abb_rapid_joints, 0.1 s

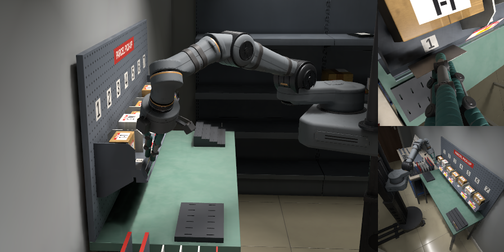R joints -33 -33 60 49 -60 101 -7, 506 434 220, 36 -36 -86, 65 -56 51, 7. Torso joints 828. Camera -175 1602 706, 42 -86 -29, -90 -43 -1
MoveAbsJ [-32.8,-32.8,60.3,48.6,-60.0,100.6,-7.4], vmax, fine, tool0;
g_MoveTo 7.1;
Set_torso [827.5];

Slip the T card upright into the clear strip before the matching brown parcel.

MoveAbsJ [-35.3,-29.3,61.5,46.1,-60.5,102.6,-10.5], vmax, fine, tool0;
g_MoveTo 32.1;
